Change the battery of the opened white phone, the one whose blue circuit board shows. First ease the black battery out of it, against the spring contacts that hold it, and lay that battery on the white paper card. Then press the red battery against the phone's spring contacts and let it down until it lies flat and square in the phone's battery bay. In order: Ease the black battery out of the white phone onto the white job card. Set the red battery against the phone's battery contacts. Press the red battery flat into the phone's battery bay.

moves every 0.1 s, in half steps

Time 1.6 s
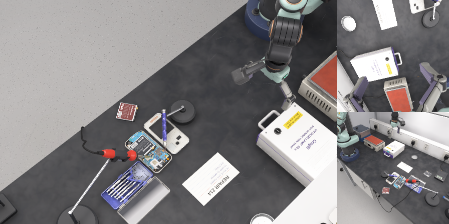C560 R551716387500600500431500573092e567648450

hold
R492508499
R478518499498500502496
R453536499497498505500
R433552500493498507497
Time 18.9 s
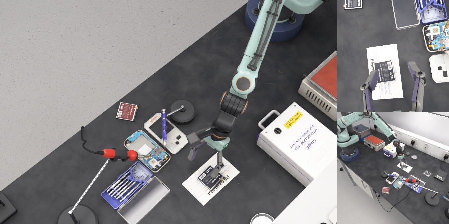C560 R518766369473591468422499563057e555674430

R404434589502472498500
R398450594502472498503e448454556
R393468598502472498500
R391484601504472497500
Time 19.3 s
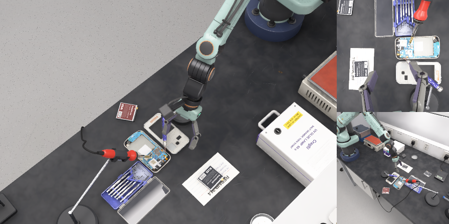C560 R505758381478591466415499552062e547666439

R389494601504472497500
R389500601502472500500
R393514598502472500500
R400528593502472500503
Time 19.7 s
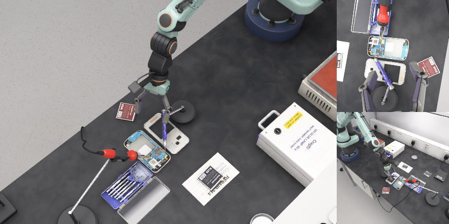C560 R488757397484592464408499539062e536667446

R413552581502472498500
R427568567502474498500
R447570550502480500500
R464560533502484500500
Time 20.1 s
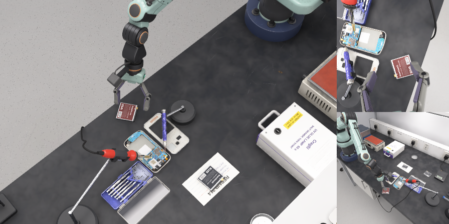C560 R474766410491593463403500523065e524677451

R481540519
hold
hold
R498502500
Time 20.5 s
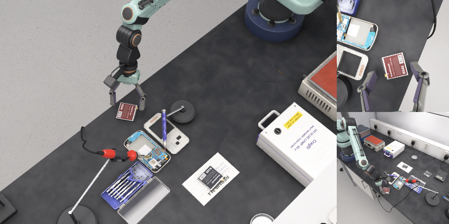C560 R472770412493593463402500519065e521681452

hold
hold
R500510498500500500493
R499520496500500500492
R499526496
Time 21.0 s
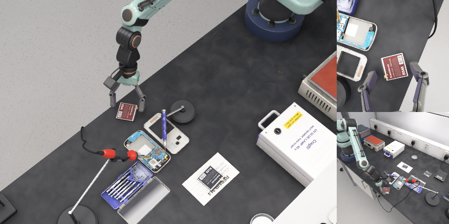C560 R472772412493593463402500519063e521682451

R499526496
hold
R500510498
R500504500
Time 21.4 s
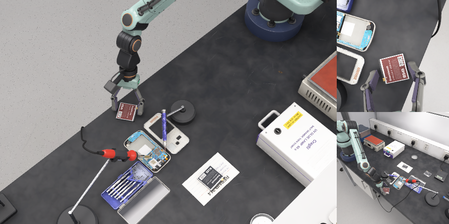C560 R471775412493593463402500519057e520685451

hold
R500500500500500500489
hold
R500500500
hold
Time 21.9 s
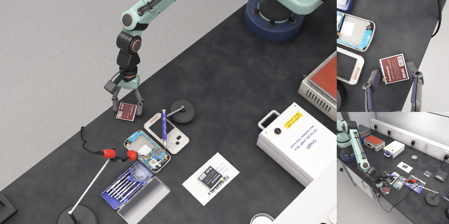C560 R471775412493593463402500519049e520685451

hold
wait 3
R501490496500502500500
R505482491500506500500
R511472476500516502500
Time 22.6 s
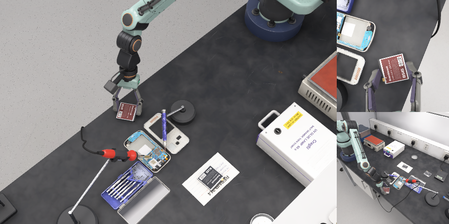C560 R471775412492593463402500520049e520684451

R516470459500526502500
R522472442501536504500
R528476431501544504500
R531484423501548506500
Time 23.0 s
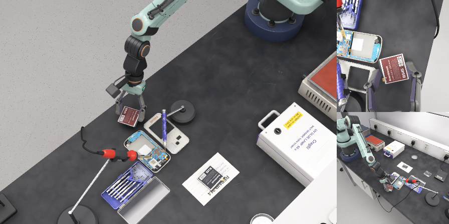C560 R474770405486593465406499533049e526680447

R533490420503550504500
R531498423503548504500
R530502429503544504500
R524506442501536504500
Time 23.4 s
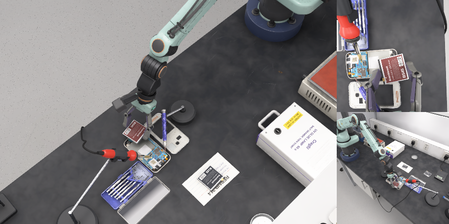C560 R479769392475593472419496558049e533680440

R518508455501528504500
R512506472500518502500
hold
hold
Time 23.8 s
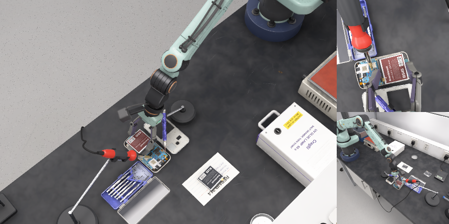C560 R481770387471593476427494568049e535683436

hold
hold
R500508498
R499516496500502500500
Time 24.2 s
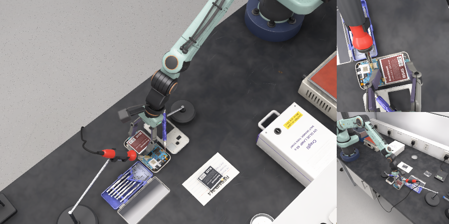C560 R482770386470592476427494568049e536683436

R501520496
R501518496
hold
hold
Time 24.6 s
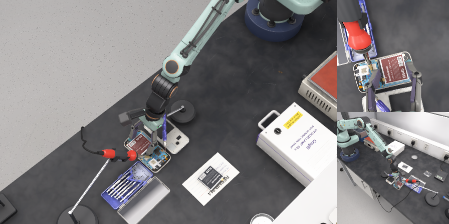C560 R482773386470593476428494569049e535685435

hold
hold
R500500500500500500513
hold
hold
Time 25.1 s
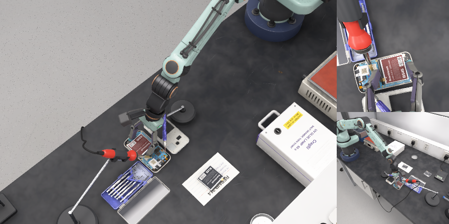C560 R482773385470592476428494569057e535685435

hold
R502500498498498500500
R505502495496494503500
R507502493495492505500
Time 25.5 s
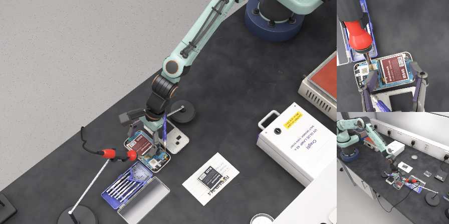C560 R482773385470592475427495568062e535685435

R505504495
R502504498
R500508500
R500508500
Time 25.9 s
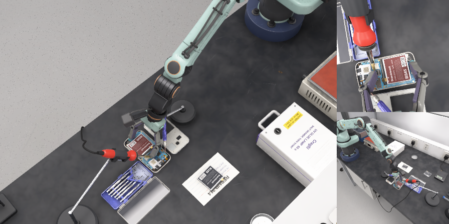C560 R483774385469591473426495567062e536685435

R500508500
R500508500
hold
hold
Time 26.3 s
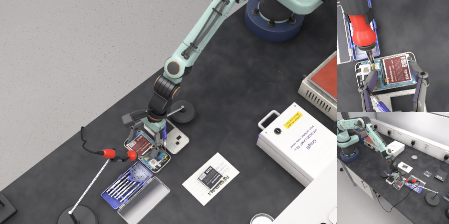C560 R483774384469591472425495566062e536685435

hold
R498506502502500502485
hold
hold
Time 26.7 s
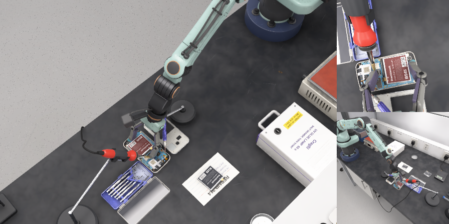C560 R483774384469591472425495566059e536685435

R500512502502500500500
R502512502
hold
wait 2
R502512502500500498500
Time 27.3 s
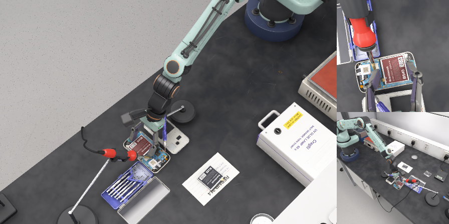C560 R482774385469591472425495566050e535685435

R502510502499500496500
R502510502497500494500
R502510502497500494500
R504510499497500494500
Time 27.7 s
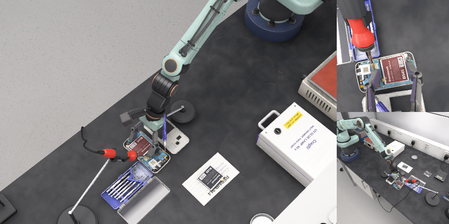C560 R482774385471591470425498566050e534685436

R504508499497500496505
hold
hold
hold
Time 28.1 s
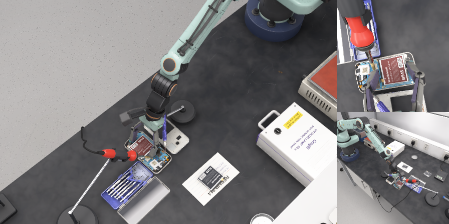C560 R483774385472591469425500566055e534685436

R500504502
R500500502
R500494502
R500486502
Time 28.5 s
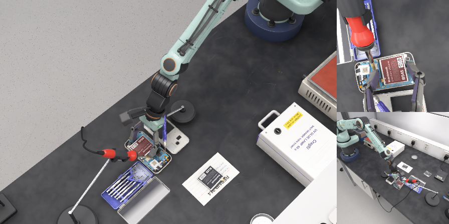C560 R483774385472591469425500566055e534685437

R498480500502500498467
R494480503505502493500
R491484505510504488500
R490492501
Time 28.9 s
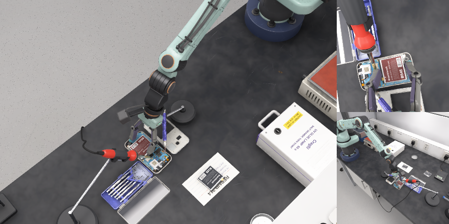C560 R482771385474592471426500567039e533684437

R492500499507504493500
R493506495
R493510493
R495514495
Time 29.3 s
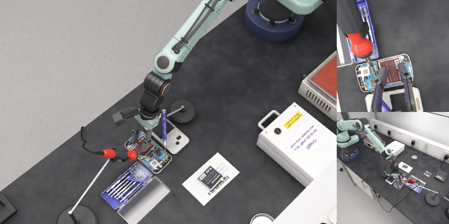C560 R481772385477594475427500568022e532687437

R497514496
R500514498
R500516500
R502514500
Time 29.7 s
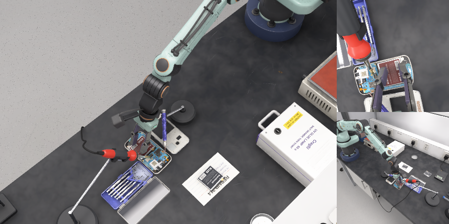C560 R480773384477594475427500568023e532688437

hold
hold
R502512500
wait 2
R502498500
R504482501502500498521
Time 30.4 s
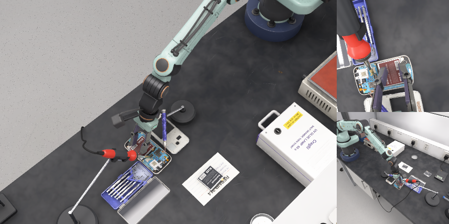C560 R480773384477594474427500568023e532688437

R507460505505500495500
R507442509511500490540
R505442507518500485540
R501452506523500480540
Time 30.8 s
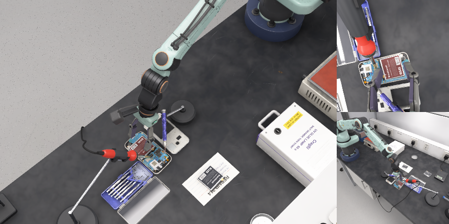C560 R481768385480595478427500568041e532685438

R498466502521500481540
R498476502518500483522
R500486502
hold
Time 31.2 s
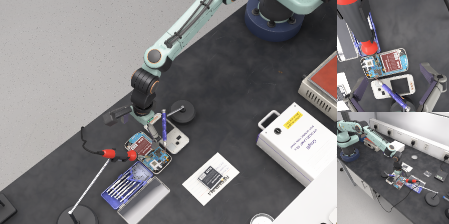C560 R481762385490599489427500568092e530690438

hold
hold
hold
hold
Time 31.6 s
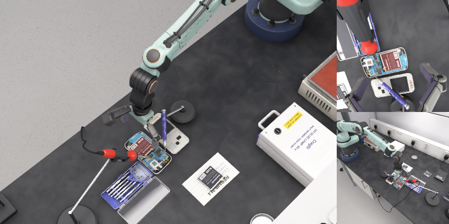C560 R481761386490599489427500568092e529690438

hold
hold
hold
hold
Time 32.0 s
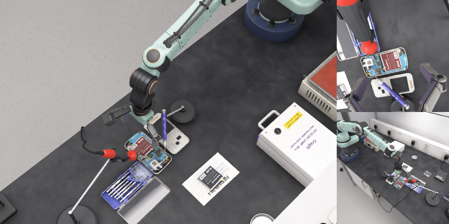C560 R481761386490599489427500568092e529690438

done
